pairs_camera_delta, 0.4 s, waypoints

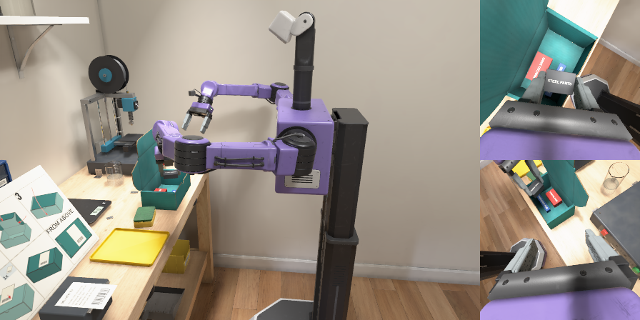R -209 -141 1547, -34 91 -24, -85 -19 49, 94. L -274 45 1352, -6 69 72, 98 -8 16, 55. Base. Camera 670, -1 -93 -37

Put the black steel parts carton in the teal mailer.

R: position x=+0 y=+0 z=+0 rotation rx=-0.1 ry=+0.0 rz=+0.0 | L: position x=+5 y=-29 z=+74 rotation rx=+0.5 ry=+15.9 rz=+6.7 grip=-3 | base forward=+0 left=+0 turn_left=+0.0
